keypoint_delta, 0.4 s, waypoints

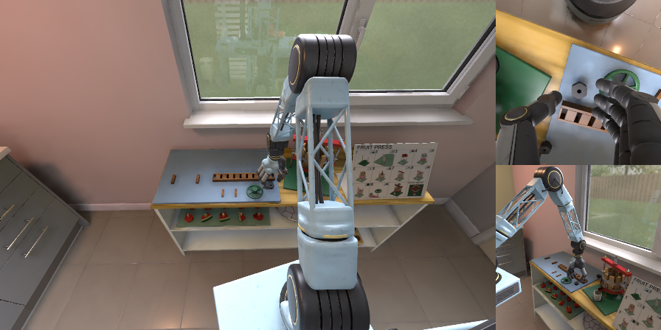R 129 844 689, 0 100 -1, -96 0 -29, 58, tips 0 -42 176, 30 39 178, 0 39 178, -30 39 178. Camera 919, 0 72 69, 100 0 0

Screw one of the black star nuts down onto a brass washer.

R497509498495499502504499503t500500500i500500500m500500500r500500500
